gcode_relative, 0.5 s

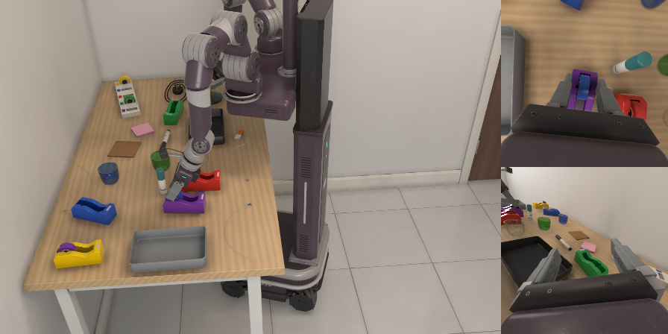R 351 -136 933, 51 86 -7, 79 -44 42, 94. L 217 487 854, 50 12 -86, 22 -97 -1, 46. Base. Camera -433 1664 1895, 25 -77 -59, -96 -28 -4

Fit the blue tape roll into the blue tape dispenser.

T2 G91 G1 X0.1 Y-0.5 Z1.9 A0.0 B0.0 C0.0 S0.0
